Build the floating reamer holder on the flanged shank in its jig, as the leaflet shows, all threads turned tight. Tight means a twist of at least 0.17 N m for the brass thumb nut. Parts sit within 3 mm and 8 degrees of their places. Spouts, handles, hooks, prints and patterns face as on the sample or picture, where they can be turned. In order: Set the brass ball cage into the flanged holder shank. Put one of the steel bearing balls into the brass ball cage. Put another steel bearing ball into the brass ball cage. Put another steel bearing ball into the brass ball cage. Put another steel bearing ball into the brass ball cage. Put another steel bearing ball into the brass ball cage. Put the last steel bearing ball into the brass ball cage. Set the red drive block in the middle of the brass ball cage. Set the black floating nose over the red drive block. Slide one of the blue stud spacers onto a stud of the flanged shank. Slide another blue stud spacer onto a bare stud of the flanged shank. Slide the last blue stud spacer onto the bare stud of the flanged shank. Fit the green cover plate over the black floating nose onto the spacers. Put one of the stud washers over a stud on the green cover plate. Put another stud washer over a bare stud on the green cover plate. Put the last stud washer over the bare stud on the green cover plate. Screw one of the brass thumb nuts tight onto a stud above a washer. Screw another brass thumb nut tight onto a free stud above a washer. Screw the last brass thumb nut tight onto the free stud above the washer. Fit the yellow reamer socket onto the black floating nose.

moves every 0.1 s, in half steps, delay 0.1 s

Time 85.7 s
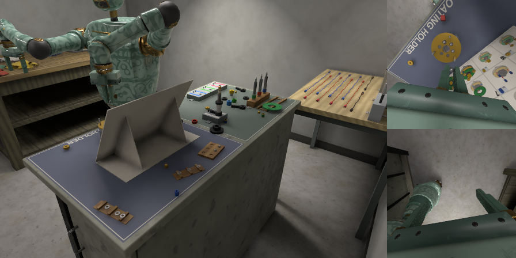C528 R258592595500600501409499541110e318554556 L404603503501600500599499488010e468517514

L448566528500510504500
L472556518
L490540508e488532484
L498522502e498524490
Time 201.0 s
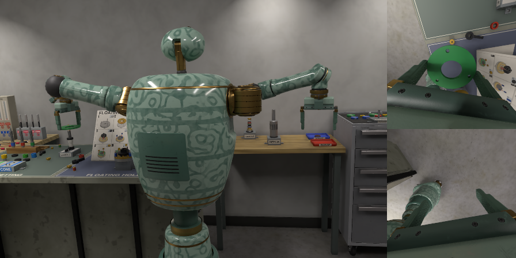C511 R628572586500600499594499465110e566535620 L339570663500600500551500586107e360513594

B532464528
B533463528
B534463529
B535463529
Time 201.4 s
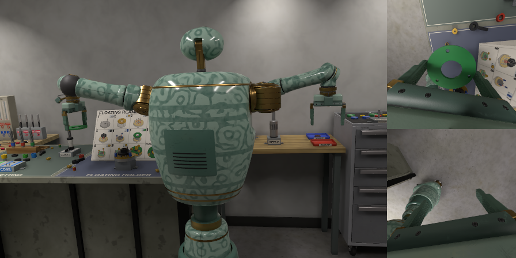C511 R644572606500600499596499474110e579535635 L349570658500600500544500590107e377513591

B535462529
B535462529
B535462529
B534462529
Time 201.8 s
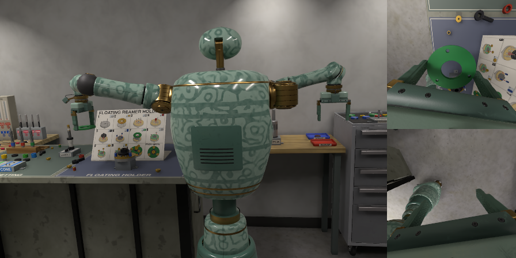C511 R660572629500600499598499482110e592535652 L361570655500600500536500593107e394513590

B534463529
B534463529
B533464528
B532464527
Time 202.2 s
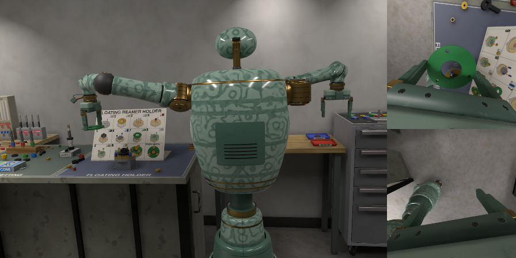C511 R672572653500600499600499491110e603535669 L373570652500600500527500596107e412513591

B532465526
B531466526
B529468525
B527470523
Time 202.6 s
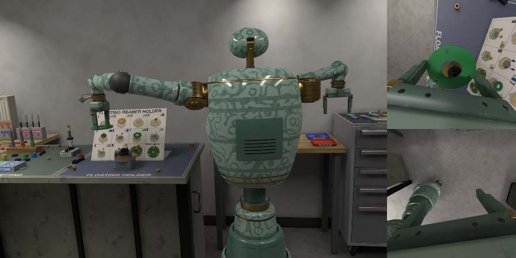C511 R682572675501600499600499499110e612535686 L384570651500600500520500598107e427513592

B526471522
B525472521
B523475520
B521477518
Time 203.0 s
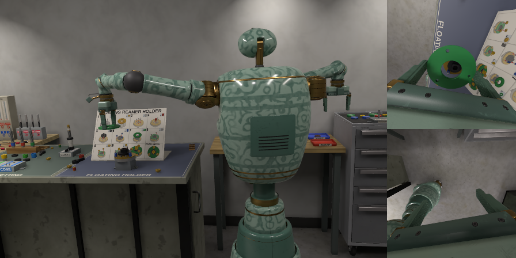C511 R689572693501600499600500505110e618535700 L393570650500600500513500599107e440513595

B519478516
B518480515
B516483513
B513485511
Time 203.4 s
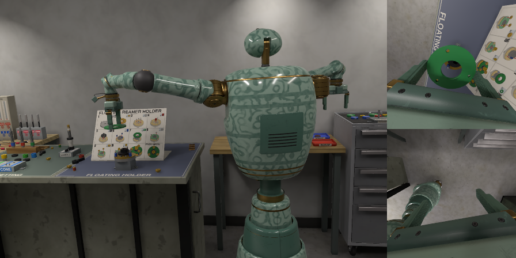C511 R693572707501600499599500510110e622535711 L399570650500600500509500600107e449513597

B511487510
B509490508
B507493506
B504495504
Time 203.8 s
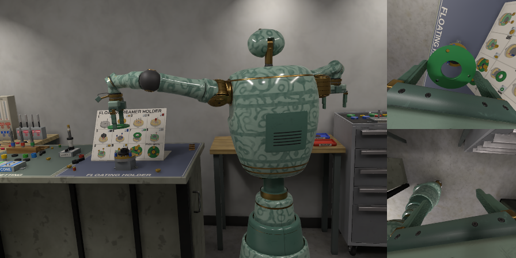C511 R695572714501600499599499513110e624535716 L403570650500600500506500600107e453513598

B502497502
hold
hold
hold
